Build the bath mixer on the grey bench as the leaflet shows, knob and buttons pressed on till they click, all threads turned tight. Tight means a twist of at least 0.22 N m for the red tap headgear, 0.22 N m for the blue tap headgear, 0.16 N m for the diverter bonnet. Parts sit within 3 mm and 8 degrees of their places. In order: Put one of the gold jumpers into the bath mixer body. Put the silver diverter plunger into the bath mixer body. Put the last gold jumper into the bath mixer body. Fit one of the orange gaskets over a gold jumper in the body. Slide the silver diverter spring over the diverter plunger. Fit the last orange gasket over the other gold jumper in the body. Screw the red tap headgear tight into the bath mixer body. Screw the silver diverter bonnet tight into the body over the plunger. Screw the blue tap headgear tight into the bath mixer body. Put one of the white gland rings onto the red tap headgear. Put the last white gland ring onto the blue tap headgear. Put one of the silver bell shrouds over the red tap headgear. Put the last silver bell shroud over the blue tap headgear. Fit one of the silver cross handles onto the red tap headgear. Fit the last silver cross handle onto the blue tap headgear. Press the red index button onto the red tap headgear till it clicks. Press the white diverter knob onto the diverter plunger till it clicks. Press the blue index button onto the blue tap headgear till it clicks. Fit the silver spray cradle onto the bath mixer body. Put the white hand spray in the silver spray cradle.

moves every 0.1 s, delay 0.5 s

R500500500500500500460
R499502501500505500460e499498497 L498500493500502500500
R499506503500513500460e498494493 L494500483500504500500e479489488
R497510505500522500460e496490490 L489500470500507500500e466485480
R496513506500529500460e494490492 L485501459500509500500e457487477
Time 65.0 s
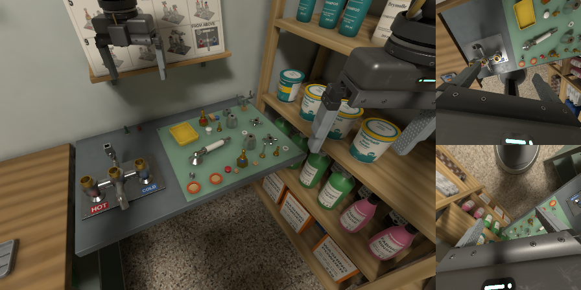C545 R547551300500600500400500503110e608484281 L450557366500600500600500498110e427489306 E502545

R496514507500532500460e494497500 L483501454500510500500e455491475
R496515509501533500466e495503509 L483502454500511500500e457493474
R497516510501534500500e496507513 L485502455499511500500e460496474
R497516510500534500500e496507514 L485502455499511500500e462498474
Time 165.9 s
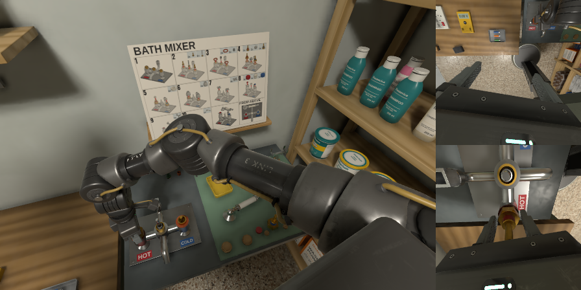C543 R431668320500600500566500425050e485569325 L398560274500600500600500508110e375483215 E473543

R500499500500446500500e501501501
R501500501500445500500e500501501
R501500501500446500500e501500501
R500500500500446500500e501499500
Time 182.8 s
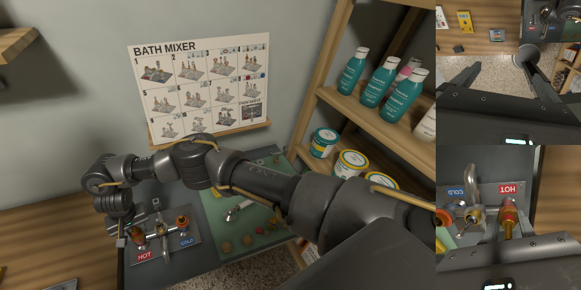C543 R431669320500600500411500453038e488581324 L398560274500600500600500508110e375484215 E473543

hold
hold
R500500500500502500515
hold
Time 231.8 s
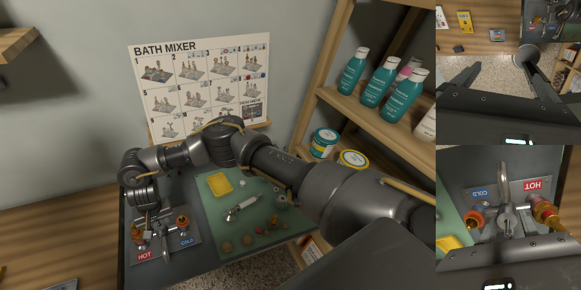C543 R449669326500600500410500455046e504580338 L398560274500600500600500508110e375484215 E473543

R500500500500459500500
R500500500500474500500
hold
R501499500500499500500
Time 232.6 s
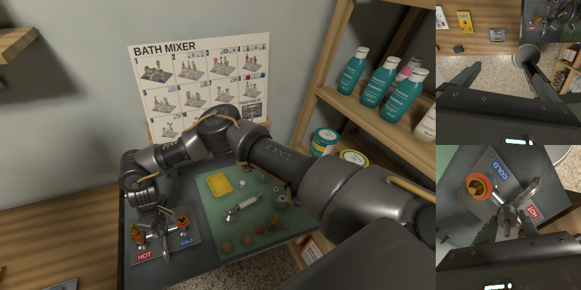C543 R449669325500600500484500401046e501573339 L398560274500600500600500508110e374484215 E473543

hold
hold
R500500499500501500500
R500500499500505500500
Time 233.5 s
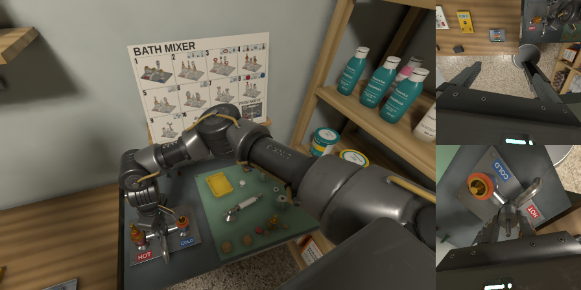C544 R449669326500600500482500402037e502573339 L398560274500600500600500508110e374484215 E473543

hold
hold
hold
R501498500
R502487501e502489504
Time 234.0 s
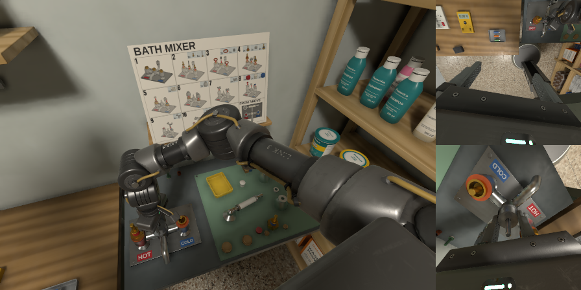C544 R449669326500600500479500402037e502573339 L398560274500600500600500508110e374484215 E473543

R506476501e505481508
R519473502500497500500e517478515
R534478504500494500503e526474520
R546489506500491500500e535479522
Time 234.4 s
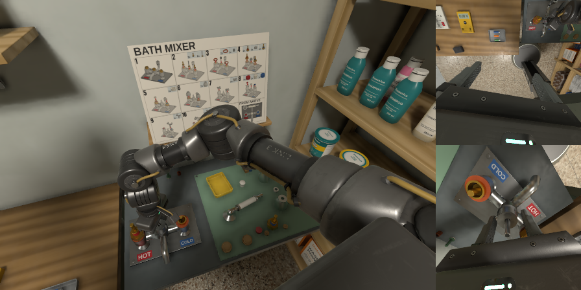C543 R449668325500600500476500403053e502573339 L398560274500600500600500508110e374484215 E473543

R553500507499490500500
R554505507499490500500
R554506507499490499500
R553506506500491499500
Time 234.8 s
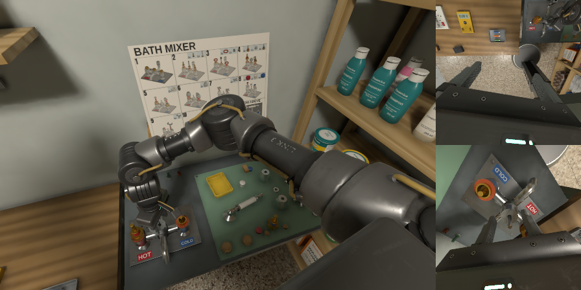C543 R455660326500600501479500402053e509564345 L398561274500600500600500508110e375484216 E473543

R552505506500491500500e546498510
R553505506500490500500
R553505506500490500500
R554506506500491499500
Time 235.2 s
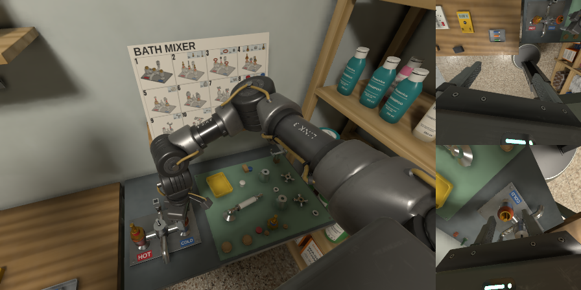C544 R476659329499600500494500400056e528562353 L398560274500600500600500508110e374484215 E473543

R554506507500491499500
R553506506499490500500
R553506506499490500500e556499491
R552505506500491500500e554496488
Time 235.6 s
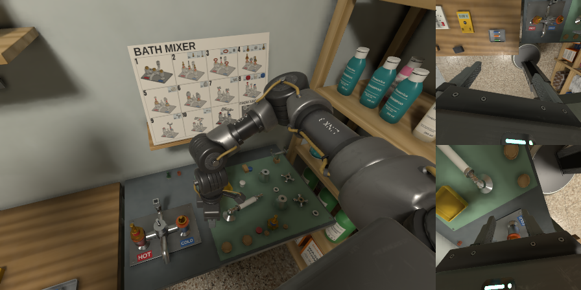C543 R499661332499600500508500400056e549562357 L398561274500600500600500508110e375484215 E473543

R552505506500491500500e556497484
R549505506500490500500e552498481
R544506505500491500500e545497481
R531509504500494500500e529502485
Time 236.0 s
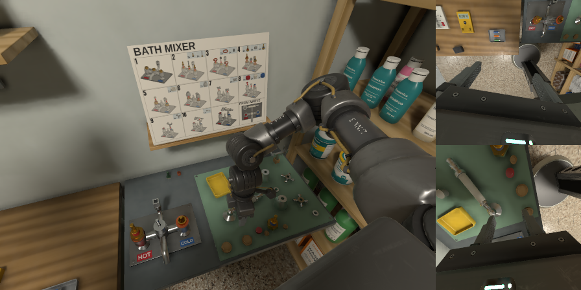C544 R522664335499600500522500403056e573563355 L398560274500600500600500508110e374484215 E473543

R518512502e517508490
R507508501e507507495
Re502503498
hold
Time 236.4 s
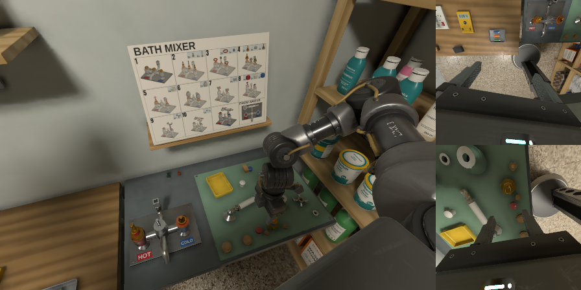C543 R544666338499600500536500407056e595561348 L398560274500600500600500508110e374484215 E473543

hold
hold
hold
hold
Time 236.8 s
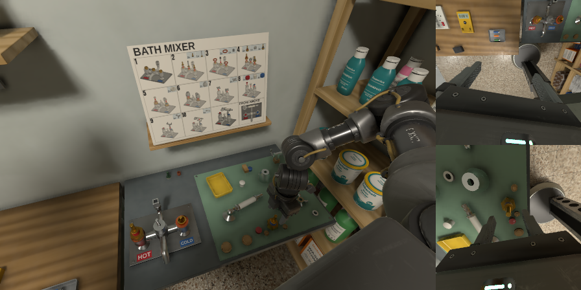C543 R551670339499600499539500408056e600563345 L398560274500600500600500508110e374484215 E473543

hold
R500509500
R500519500
R501528500
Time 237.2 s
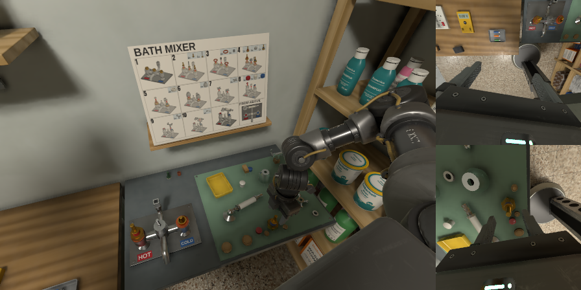C543 R551670339499600499539500408056e600564345 L398561274500600500600500508110e374484215 E473543

R500531500
R500527500
R500520500501500500500
R500516499
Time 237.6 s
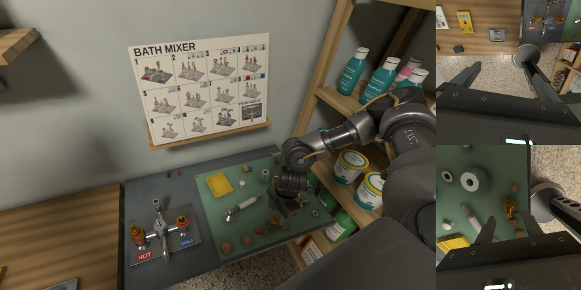C543 R551676339500600500539500408056e599566345 L398561274500600500600500508110e374484216 E473543

R500513499
R501507500
R500502500
hold
